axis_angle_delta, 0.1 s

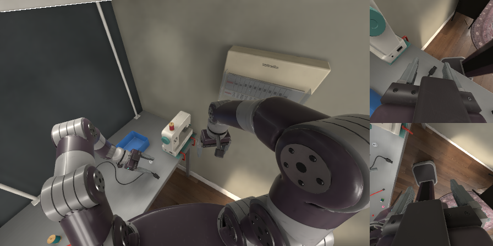R 312 -159 329, 0 0 -100, 0 -100 0, 94. L 393 133 123, -11 -78 -62, -98 20 -8, 63. Base. Camera 22 -10 825, 68 -9 -72, -13 -99 0

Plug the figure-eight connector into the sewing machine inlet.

right position: 0.0 0.0 0.0; rotation: 0.87 -0.49 -0.01 0.1
left position: -0.3 -0.3 -2.6; rotation: 0.61 -0.11 -0.78 15.3; gripper: 5.8
base: 0.0 0.0 0.0
